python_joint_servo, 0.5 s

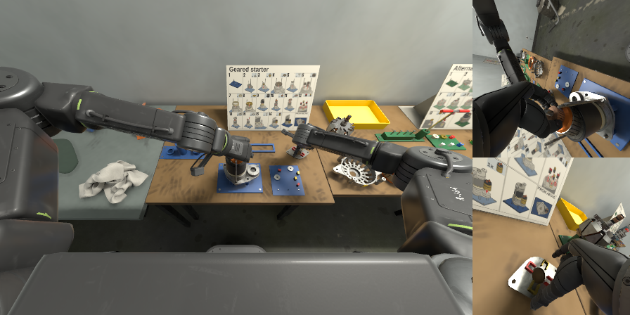R joints 66 46 -94 88 34 -75 106, 568 -301 32, 0 0 -100, 67 -74 0, 54, tips 12 -6 105, 13 85 105, 6 36 62, -8 34 55, -18 33 50. L joints 98 35 -107 131 56 -47 1, 407 -5 213, 51 5 -86, 14 98 14, 19, tips 13 -23 104, 21 -55 105, 6 -56 105, -9 -35 48, -18 -35 43. Torso joints 745. Base. Head 0 56. Camera 127 -1 623, 55 0 -83, 0 -100 0
right.servo_j([1.144, 0.800, -1.637, 1.534, 0.595, -1.309, 1.852])
right.gripper.move(0.054)
right.move_thumb(0.012, -0.006, 0.105)
right.move_index(0.013, 0.085, 0.105)
right.move_middle(0.006, 0.036, 0.062)
right.move_ring(-0.008, 0.034, 0.055)
right.move_little(-0.018, 0.033, 0.050)
left.servo_j([1.716, 0.611, -1.863, 2.289, 0.985, -0.822, 0.013])
left.gripper.move(0.019)
left.move_thumb(0.013, -0.023, 0.104)
left.move_index(0.021, -0.055, 0.105)
left.move_middle(0.006, -0.056, 0.105)
left.move_ring(-0.009, -0.035, 0.048)
left.move_little(-0.018, -0.035, 0.043)
torso.move(0.745)
base.move(0.000, 0.000, 0.000)
head.move(0.000, 0.978)

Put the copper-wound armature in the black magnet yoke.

right.servo_j([1.143, 0.801, -1.638, 1.535, 0.593, -1.308, 1.854])
right.move_little(-0.017, 0.033, 0.050)
left.servo_j([1.775, 0.619, -1.871, 2.161, 1.399, -0.717, -0.229])
left.gripper.move(0.004)
left.move_thumb(0.017, -0.056, 0.089)
left.move_index(0.018, -0.038, 0.099)
left.move_middle(0.005, -0.040, 0.097)
left.move_ring(-0.009, -0.036, 0.047)
torso.move(0.746)
head.move(0.001, 0.976)
